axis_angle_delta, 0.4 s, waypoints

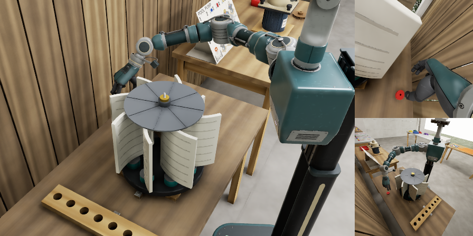R 606 -365 875, -1 0 -100, 79 61 0, 59, tips 15 10 125, 24 84 126, 6 84 125, -10 40 66, -22 39 59. Base. Camera 416 863 1801, -2 -76 -64, -100 -1 4

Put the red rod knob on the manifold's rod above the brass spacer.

position: 0.7 -3.9 -12.2; rotation: 0.01 -0.05 -1.00 5.1; gripper: 5.9; thumb: 0.0 -0.1 0.0; index: 0.0 0.0 0.0; ring: 0.0 0.0 -0.1; little: 0.0 0.0 0.0
base: 0.0 0.0 0.0
